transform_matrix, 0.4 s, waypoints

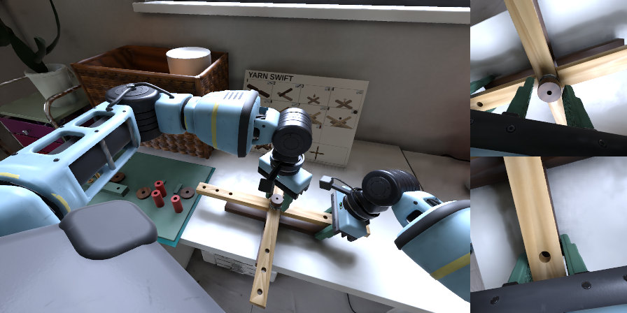R 554 48 18, -13 33 -93, 93 37 0, 35. L 508 165 92, 0 -1 -100, 17 99 -1, 42. Base. Head 39 41. Camera 202 53 510, 58 48 -66, 64 -77 0
right matrix: -0.347 0.928 -0.133 0.554 0.867 0.371 0.331 0.048 0.357 0.000 -0.934 0.018; gripper: 0.035
left matrix: -0.985 0.171 0.000 0.508 0.171 0.985 -0.006 0.165 -0.001 -0.006 -1.000 0.092; gripper: 0.042
base: 0.000 0.000 0.000
head: 0.688 0.722

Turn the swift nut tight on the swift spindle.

right matrix: -0.346 0.928 -0.134 0.554 0.867 0.371 0.331 0.049 0.357 -0.001 -0.934 0.018; gripper: 0.026
left matrix: -0.783 -0.622 -0.003 0.507 -0.622 0.783 -0.011 0.165 0.010 -0.007 -1.000 0.091
